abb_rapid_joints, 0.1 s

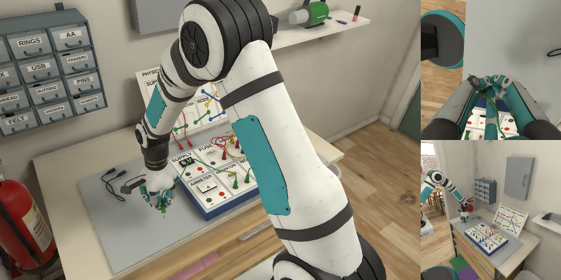R joints -7 35 111 5 36 44, 536 70 92, -5 5 -100, 75 -66 -7, 6, tips 0 -9 147, 11 -3 148, 6 9 147, -7 11 149, -10 -1 147. Torso joints 729. Base. Camera -35 255 811, 66 -41 -63, -52 -85 1
MoveAbsJ [-6.7,35.4,111.3,5.3,35.9,43.7], vmax, fine, tool0;
g_MoveTo 6.0;
Set_thumb [0.0,-9.2,147.5];
Set_index [10.9,-2.9,147.5];
Set_middle [5.7,8.9,147.5];
Set_ring [-7.4,11.0,148.7];
Set_little [-9.6,-1.3,146.7];
Set_torso [728.5];
Set_base [0.0,0.0,0.0];

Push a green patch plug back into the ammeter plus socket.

g_MoveTo 0.0;
Set_thumb [0.0,-4.7,142.9];
Set_index [10.4,-3.5,147.3];
Set_middle [4.7,6.0,144.4];
Set_ring [-4.6,5.9,144.4];
Set_little [-10.5,-3.7,147.3];
Set_base [-0.1,0.0,0.0];
